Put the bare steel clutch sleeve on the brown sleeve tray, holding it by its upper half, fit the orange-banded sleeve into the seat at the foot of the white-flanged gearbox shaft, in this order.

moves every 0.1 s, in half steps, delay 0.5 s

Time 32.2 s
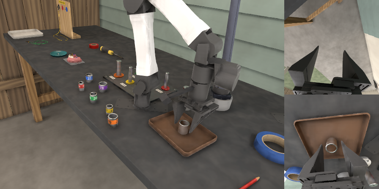C529 R541600378502600498438503578056 L650583319500600502600501492075

R379510491500578500500
R378518504500576500500
R380520516502576499500
R387520533502576499500
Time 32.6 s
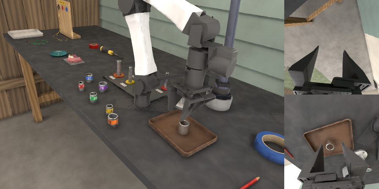C529 R531588377501600497460503592056 L650583319500600502600501492075

R396522544502574499500
R420520546502560499500
R445514539501544498500
R472508525499526498500
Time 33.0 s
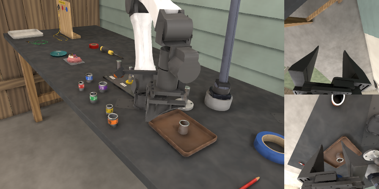C529 R508589374499600496509504600056 L650583319500600502600501492075

hold
hold
hold
R498520501501502498500
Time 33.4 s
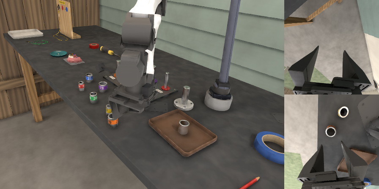C529 R488592380496600498553503585056 L650583319500600502600501492075

R494540502
R495552504
R499548502
R500538500
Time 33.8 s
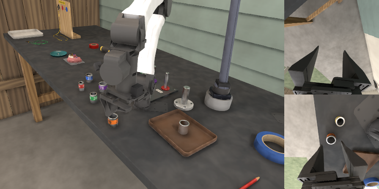C529 R484593383497600499562503579056 L650583319500600502600501492075

R500530500
hold
R501510502
hold
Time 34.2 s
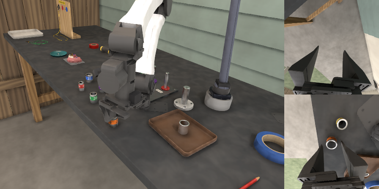C529 R483600383497600499563502578056 L650583319500600502600501492075

R502504501502500499460
R502504501502500499460
R501502502500500500460
R500502500500500500490
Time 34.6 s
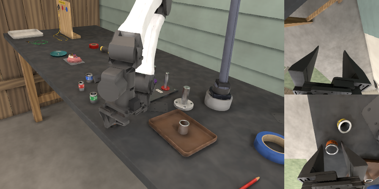C529 R483604383497600499563502578056 L650583319500600502600501492075

R502502499500500500490
R501502502500500500490
hold
hold
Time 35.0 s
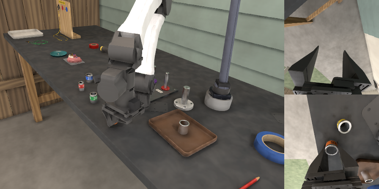C529 R483604383497600500563502578031 L650583319500600502600501492075

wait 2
R502482499500496500500
R509462495500490500500
R533448478500472500500
R560446462498452501500
R588454458498434499500
R600462465498424499500
R612468478500418500500
R616470490500418500500
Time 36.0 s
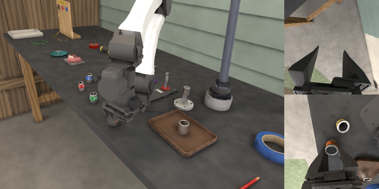C529 R484602384498600500561501579031 L650583319500600502600501492075

R617472508500418500500
R615472523500418500500
R609474537500418500500
R601474548500418500500
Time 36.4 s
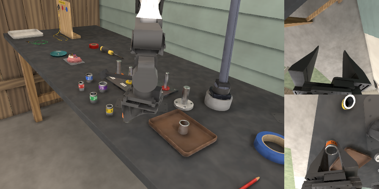C529 R499594377499600499527501596031 L650583319500600502600501492075

R595474564500416500500
R585472578498416501500
R572472590498418501500
R559472597500418500500
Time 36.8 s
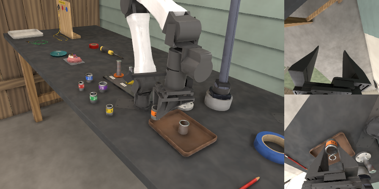C529 R521589377501600499474501597031 L650583319500600502600501492075

R544472604499416498500
R532474605498418499500
R517480595498428499500
R509484581498442499500
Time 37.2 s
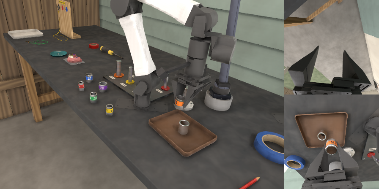C529 R540585389503600499428502569031 L650583319500600502600501492075

R501496556498462501500
R499506534498478501500
R499514517
R498518509500496500500
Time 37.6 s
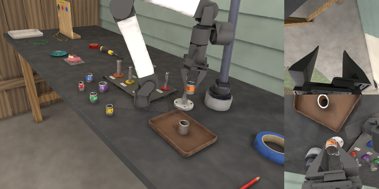C529 R550580408504600501403503523031 L650583319500600502600501492075

hold
R498506501
hold
hold
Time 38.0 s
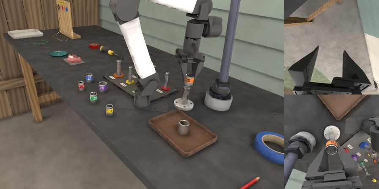C529 R551579420504600502400504495031 L650583319500600502600501492075

R502504499499500498505
R502506501
R501508502
R500506500
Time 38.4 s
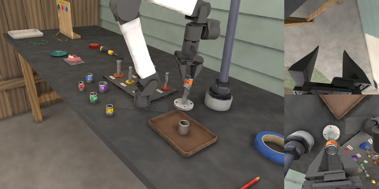C529 R550582421503600502400503493031 L650583319500600502600501492075

R499506498
R500508500
R500512500
R500516500
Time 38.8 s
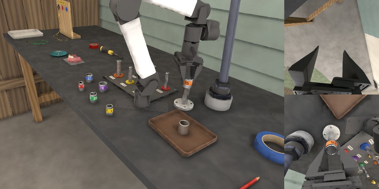C529 R550583421503600502400504493031 L650583319500600502600501492075

R498512501
hold
hold
hold
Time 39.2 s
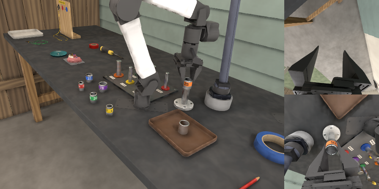C529 R551584421504600502400504493031 L650583319500600502600501492075

R499508498
R499516498
R500522500
R500526500
R499532498499500502500
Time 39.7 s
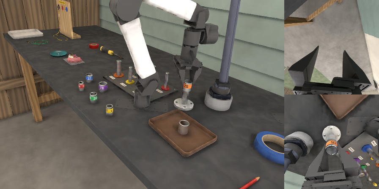C529 R551586421504600502400504493031 L650583319500600502600501492075

R500540500
R500546500
R500546500
R500544500
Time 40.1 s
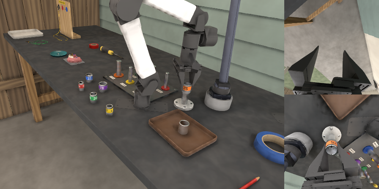C529 R551589421504600502400504493031 L650583319500600502600501492075

R499534498
R499528498
R499524498
R499514498
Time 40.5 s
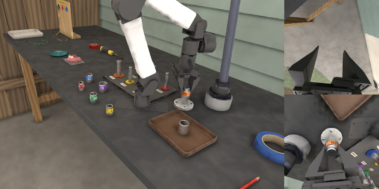C529 R551595421504600501400504493031 L650583319500600502600501492075

R499514498
hold
hold
R499510498500500500490
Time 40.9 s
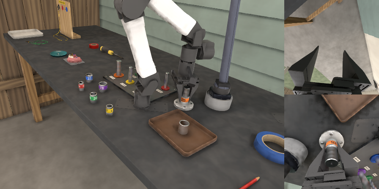C529 R551601421504600501400504493031 L650583319499600502600501492075

R499506498500500500525
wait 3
R499502498
R499486498
R498464499
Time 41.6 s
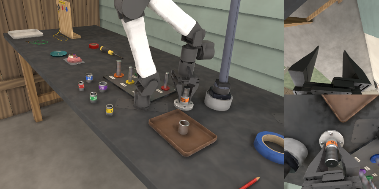C529 R551601422504600501400504493047 L650583319500600502600501492075

R500434500
R502412499
R503402495
R500406485499502498500
R498428465500516500500
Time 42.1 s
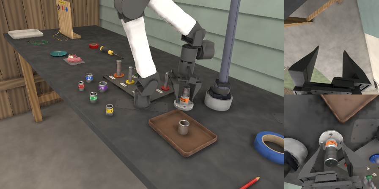C529 R550600421503600501400503493056 L650583319500600502600501492075

R499456446500530500500
R500478429500538500500
R500486421500538500500
R502492427500534500500
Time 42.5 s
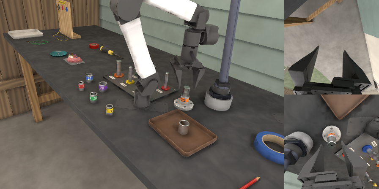C529 R551584421504600501400504493056 L650583319500600502600501492075

R502494441500528500500
R500496463500518500500
R499496484500508500500
hold
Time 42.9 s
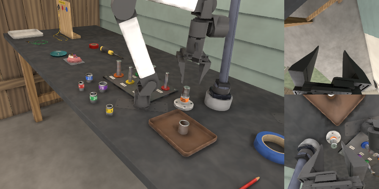C529 R551577410504600501401503512056 L650583319500600502600501492075

hold
hold
hold
hold
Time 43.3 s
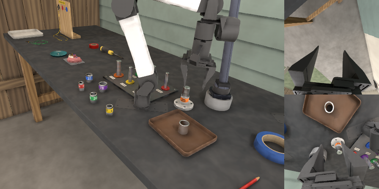C529 R551576400503600500404503528056 L650583319500600502600501492075

hold
hold
hold
hold
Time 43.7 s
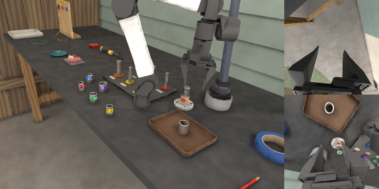C529 R550576400503600500404503528056 L650583319500600502600501492075

hold
hold
hold
hold
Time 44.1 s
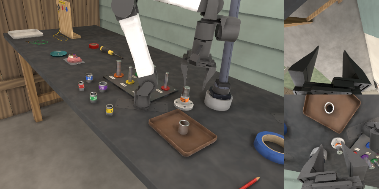C529 R550576400503600500404503528056 L650583319500600502600501492075

done
